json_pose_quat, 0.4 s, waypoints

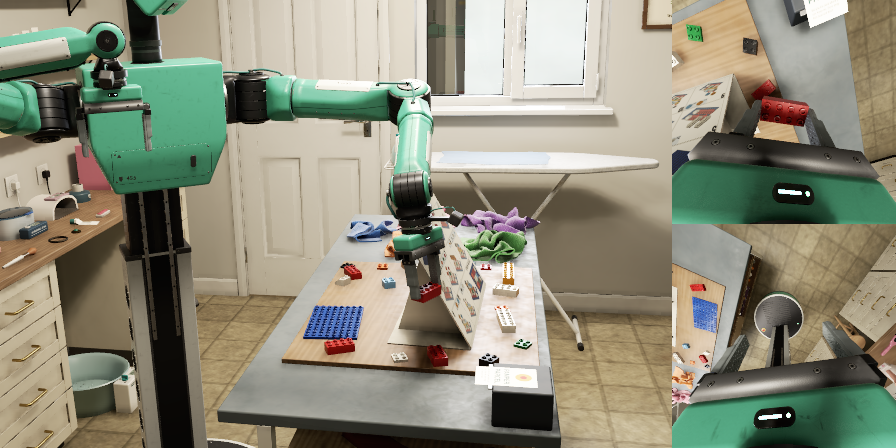R 404 -130 1348, 0 0 -100, 0 -100 0, 110. L 653 428 1036, 16 8 -98, 42 -91 0, 63. Base. Camera 1979 -308 1604, -89 36 -27, 39 92 -3
{"right": {"position": [0.404, -0.130, 1.348], "rotation": [0.001, 1.000, 0.000, -0.001], "gripper": 0.110}, "left": {"position": [0.653, 0.428, 1.036], "rotation": [0.020, -0.973, -0.215, -0.087], "gripper": 0.063}, "base": [0.000, 0.000, 0.000]}

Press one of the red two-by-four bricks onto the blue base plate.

{"right": {"position": [0.404, -0.131, 1.347], "rotation": [0.000, 1.000, 0.000, -0.001]}, "left": {"position": [0.562, 0.322, 0.996], "rotation": [0.023, -0.960, -0.267, -0.085], "gripper": 0.053}}
